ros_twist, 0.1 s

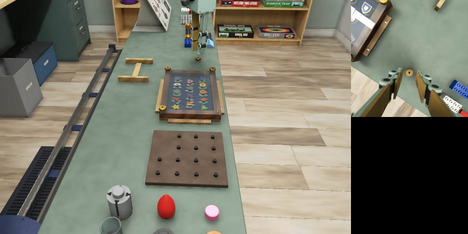R 1062 -76 64, 0 0 -100, 36 93 0, 37. Base. Camera 124 -867 589, 57 57 -60, 70 -71 0

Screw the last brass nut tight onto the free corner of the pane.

twist: {linear: {x: 0.005, y: -0.002, z: -0.035}, angular: {x: 0.00, y: 0.00, z: 0.00}}
gripper: {position: 0.037}
cmd_vel: {linear: {x: 0.000, y: 0.000}, angular: {z: 0.00}}
